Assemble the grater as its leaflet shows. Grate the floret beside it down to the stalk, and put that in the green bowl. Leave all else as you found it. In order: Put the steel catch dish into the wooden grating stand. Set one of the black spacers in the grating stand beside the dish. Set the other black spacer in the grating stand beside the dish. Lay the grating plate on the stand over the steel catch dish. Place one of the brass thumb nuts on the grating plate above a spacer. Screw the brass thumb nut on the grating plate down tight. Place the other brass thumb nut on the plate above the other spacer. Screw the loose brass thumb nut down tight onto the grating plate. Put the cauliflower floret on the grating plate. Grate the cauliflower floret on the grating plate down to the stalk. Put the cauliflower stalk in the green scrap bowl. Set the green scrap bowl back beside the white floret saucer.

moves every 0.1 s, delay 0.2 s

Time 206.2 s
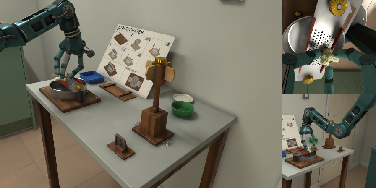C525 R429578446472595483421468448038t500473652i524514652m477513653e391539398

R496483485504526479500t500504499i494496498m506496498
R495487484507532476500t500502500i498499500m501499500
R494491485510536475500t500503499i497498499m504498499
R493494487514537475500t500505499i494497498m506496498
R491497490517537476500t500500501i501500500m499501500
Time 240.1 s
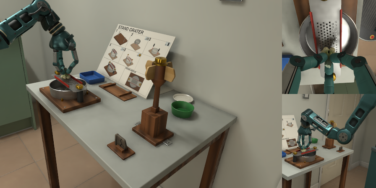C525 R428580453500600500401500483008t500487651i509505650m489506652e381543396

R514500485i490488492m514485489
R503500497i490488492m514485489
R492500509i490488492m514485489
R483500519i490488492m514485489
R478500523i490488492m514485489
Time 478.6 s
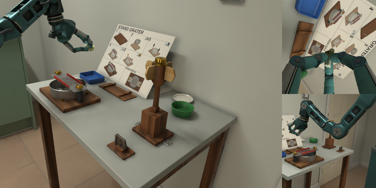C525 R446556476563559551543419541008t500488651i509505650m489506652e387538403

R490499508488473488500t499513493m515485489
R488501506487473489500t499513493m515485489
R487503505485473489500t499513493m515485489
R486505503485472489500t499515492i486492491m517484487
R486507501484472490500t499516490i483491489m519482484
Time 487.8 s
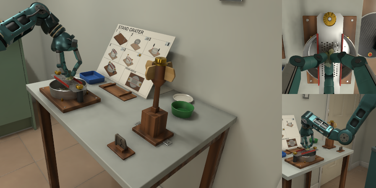C525 R435580446514598486404510475007t500487651i509505650m490506651e380544393

R482504518t499515492i486491491m515484489
R476503524t499515492i486491491m515484489
R476499525t499515492i486491491m515484489
R478495525t499515491i486491491m515484488
R483496518t499517490i484490489m517483486
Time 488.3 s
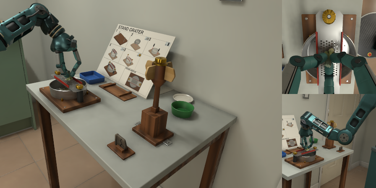C525 R430580450515598485404511475007t500487651i509505650m489506652e378542398

R492497510t499518490i483489488m519482485
R498499502t499514492i488492492m513485489
Rt499514492m513485489
R500500499t499514493i488492493m513485490
Rt499514493i488492493m513485490
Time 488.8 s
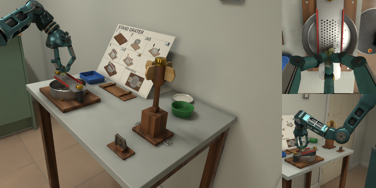C525 R425579457515598485404511475007t500487651i509505650m489506652e377541401

R501501499t499514492i488492492m513485489
R506504495t499514492i488492492m513486490
R511508488t499514493i489492493m512486491
R515507483t499513493i489493493m512486491
R518503480t499513493i489493493m512486491
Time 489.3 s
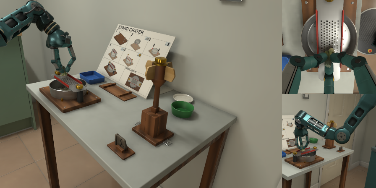C525 R426579456515598485404510475008t500487651i509505650m489506652e377541400

R520504478t499515491i487491491m514485489
R521503478t499517490i484489489m515484488
R519500479t499520488i481488486m518482486
R514497484t499521487i479487484m520481484
R501500498t499521486i478486483m521481483
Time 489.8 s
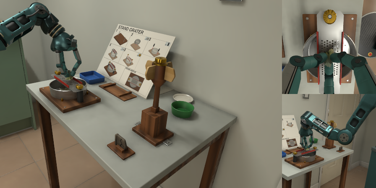C525 R435580446514598486404511475008t500487651i510505650m489506651e380544394

R487504513t499521487i479486484m521481483
R479504523t499519488i481488486m519482485
R476501525t499516491i485490490m515484489
R477497524t499516491i485490490m515484489
R481495520t499516491i485490490m515484489
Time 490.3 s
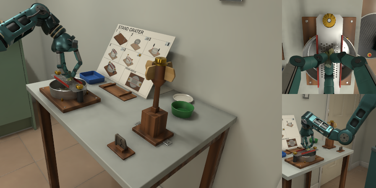C525 R432581449515598485404511475007t500488651i509505650m489506651e379543397

R493499508t499516491i485490490m515484489
R506506494t499516491i485490490m515484489
R515507483t499515491i485490490m515484489
R519503480t499515491i486490490m514485489
R520503477t499517490i483489488m517483487
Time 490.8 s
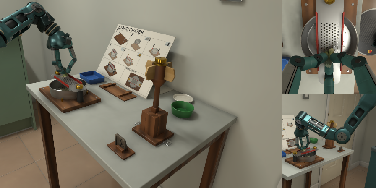C525 R428581454515598485404511475007t500488651i509505650m489506651e378542398

R521503477t499520488i480487485m519482485
R519499480t499522486i477485482m522480482
R515496484t499523486i477485482m522481483
R502499498t499522486i477485482m522480482
R487504513t499520488i480487485m520482485
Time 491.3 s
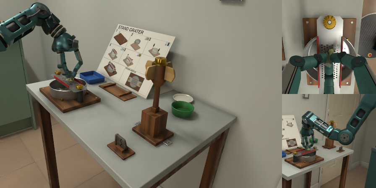C525 R437580444514598485404510475007t500488651i509505650m489506651e380544393

R478504522t499515492i485490490m514485490
R476501525t499516491i485490489m514485489
R477496525t499516491i485490490m514484489
R481495521t499516491i485490490m514485489
R493500507t499515491i486490490m514485489
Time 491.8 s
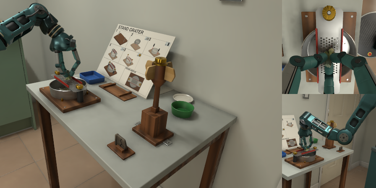C525 R430581451515598485404511475007t500487651i509505650m489506651e378543397

R506506493t499515491i486490490m514485489
R515507483t499515492i486490491m513485490
R519503480t499515492i486490490m513485490
R521503478t499518490i483488488m516483488
R521503478t499520488i480487485m519482485
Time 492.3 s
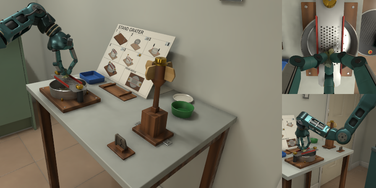C525 R428581453515598485404511475008t500487651i509505650m489506651e378542398

R519499479t499522486i478485482m521481483
R514496483t499522486i478485482m521481484
R502499497t499522486i478485482m521481483
R487505513t499522486i477485482m522481483
R478505523t499517490i483489488m515484488
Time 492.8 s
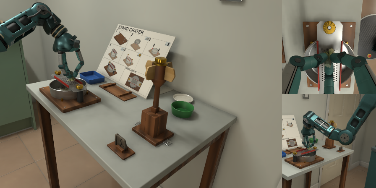C525 R437579444514598485404510475007t500488651i509505650m489506651e380544393

R476501525t499516491i485489490m514485490
R478496524t499516491i485489490m514485490
R480496521t499518489i482488487m517483486
R493501508t499520488i480486485m520482484
R506506494t499515492i485490490m514485490
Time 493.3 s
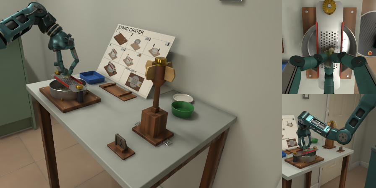C525 R428580453515598485404511475007t500488651i509505650m489506652e378542398

R515507484t499515492i486490490m513485490
R518503480t499515492i486490490m513485490
R520503477t499517490i483488488m516484488
R521503477t499519488i481487485m518483486
R519499479t499522487i478485483m520481485
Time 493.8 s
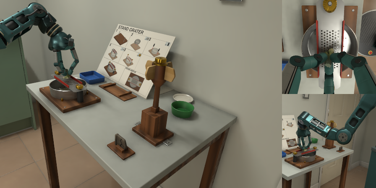C525 R431580450515598486404511475008t500487651i509505650m489506651e379543396

R515496483t499522486i478485482m520481484
R502499498t499522486i477485482m521481483
R487505513t499522486i478485482m521481483
R478505523t499517490i484488488m515484489
R476501525t499515492i485489490m513485491
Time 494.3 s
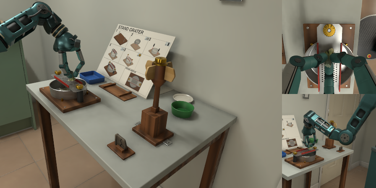C525 R437579444514598485404510475007t500488651i509505650m489506651e380544393

R478496524t499516491i485489489m513485490
R480495522t499518490i483488488m516483487
R487496514t499519489i481487486m519482485
Rt499515492i486490491m513485490
Rt499514492i487490491m512485490
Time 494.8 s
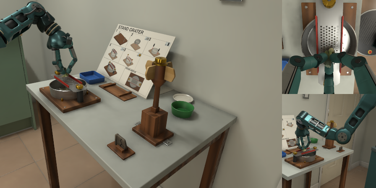C525 R425579456515598485404511474007t500488651i509505650m489506652e377541401

Rt499514492i487490491m512486490
Rt499514492i487490491m512486491
Rt499514492i487490491m511486491
R503503498t499514492i487490491m511486491
R508507492t499514492i487490491m512486491
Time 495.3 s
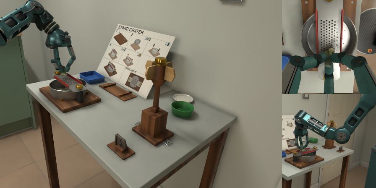C525 R425579456515598485404510475008t500487651i509505650m489506652e377541401

R513509485t499514492i487490491m512486491
R517505481t499514492i487490491m512486491
R519503479t499515492i486489490m513485490
R521503478t499517490i483488487m516484488
R520501479t499520488i480486484m519482485
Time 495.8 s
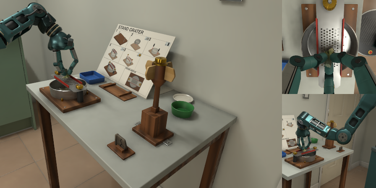C525 R429581452515598486404511475008t500487651i509505650m489506652e378542398

R518497480t499521487i479485483m520482485
R508497491t499522487i478485483m520481484
R493502506t499522486i478485482m521481483
R481506519t499521486i478485482m521481483
R475505525t499520488i479485483m521481483
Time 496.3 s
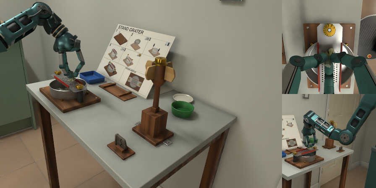C525 R438579443514598485404510475007t500488651i509505650m489506651e380544393

R477499526t499518490i481487486m519482485
R477495525t499515492i485488489m515484488
R485499516t499518490i482487487m518482485
R499504502t499516491i486489490m514484489
R511507488t499515491i486489490m513485489
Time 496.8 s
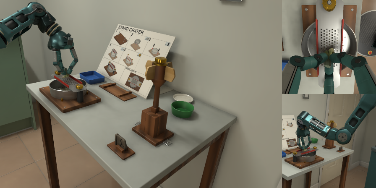C525 R427580454515598485404511475007t500487651i509505650m489506652e378542399

R517504481t499515492i487489491m513485490
R520503478t499516491i486489490m514484489
R521504477t499519489i482487487m518483487
R520502478t499521486i479485483m520481484
R518497480t499522486i478484482m521481484
